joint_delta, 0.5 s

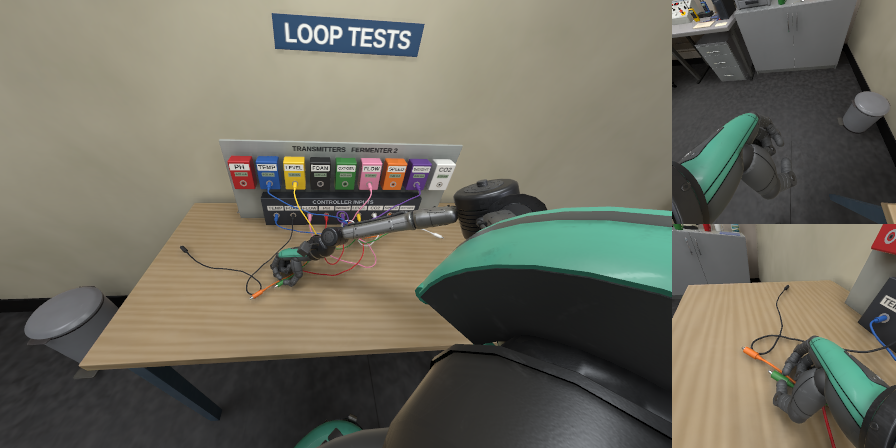R joints 63 65 -93 94 112 -18 -5, 478 -208 2, -13 48 -87, 96 27 1, 1, tips 18 33 108, 19 54 106, 7 43 65, -10 40 58, -21 40 52. L joints 55 99 -64 129 51 -69 129, 422 416 176, 37 -26 -89, -25 -95 17, 10, tips 18 -29 106, 18 -65 108, 6 -44 74, -10 -41 66, -22 -39 60. Torso joints 294. Base. Head -41 37. Camera 98 -56 559, 56 -52 -64, -65 -76 5

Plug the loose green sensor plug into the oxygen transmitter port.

R478518509518520502482499t502514492i502491497m500501499r499501499l500500500 L500498501499500498499501t500500501i500500500m500501500r500500499l500500500 B500500500
